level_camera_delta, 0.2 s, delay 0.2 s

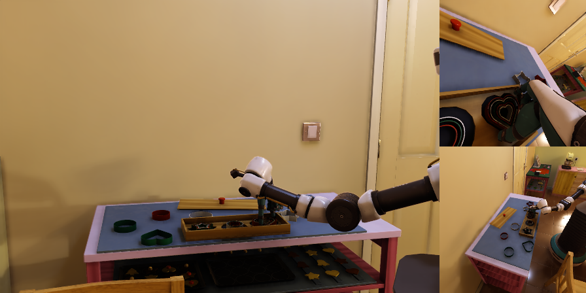R 172 486 1435, 1 100 0, 53 0 85, 60, tips 15 -3 124, 15 100 126, 6 44 67, -10 41 60, -22 40 55. Base. Camera 532, 0 16 99, 100 0 0

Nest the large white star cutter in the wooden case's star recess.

R501465499500500501502t500498500i500500500m500500506r500500502l500499505 B500500500
